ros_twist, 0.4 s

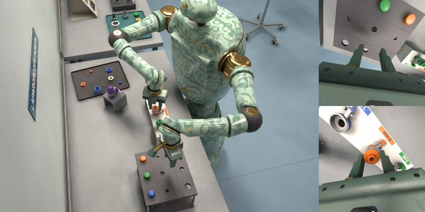R 381 43 135, 0 0 -100, -60 80 1, 38. L 538 362 231, 0 0 -100, -23 -97 0, 40. Base. Camera 920 810 1254, -38 -52 -76, -80 59 0

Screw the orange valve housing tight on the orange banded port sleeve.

right_twist: {linear: {x: 0.000, y: 0.000, z: 0.001}, angular: {x: -0.01, y: 0.01, z: -1.91}}
right_gripper: {position: 0.033}
left_twist: {linear: {x: 0.000, y: 0.000, z: 0.000}, angular: {x: 0.00, y: 0.00, z: 0.00}}
left_gripper: {position: 0.040}
cmd_vel: {linear: {x: 0.000, y: 0.000}, angular: {z: 0.000}}
